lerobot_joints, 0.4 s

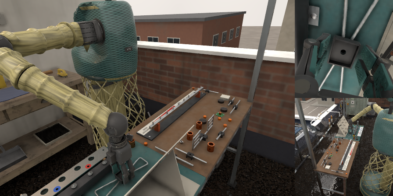R joints 98 65 50 101 -93 -58 -53, 666 -475 36, 0 0 -100, 100 -1 0, 59. Torso joints 816. Base. Camera 1119 -758 616, -64 63 -44, 72 69 -5
{"j1.pos": 98.3, "j2.pos": 65.1, "j3.pos": 50.3, "j4.pos": 101.3, "j5.pos": -93.1, "j6.pos": -57.7, "j7.pos": -53.4, "grip.pos": 52, "t1.pos": 816.5, "forward.pos": 0.0, "left.pos": 0.0, "turn_left.pos": 0.0}

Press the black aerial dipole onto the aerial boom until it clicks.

{"j1.pos": 96.2, "j2.pos": 65.5, "j3.pos": 52.5, "j4.pos": 101.1, "j5.pos": -94.1, "j6.pos": -58.1, "j7.pos": -53.3, "grip.pos": 52, "t1.pos": 819.6, "forward.pos": 0.0, "left.pos": 0.0, "turn_left.pos": 0.0}
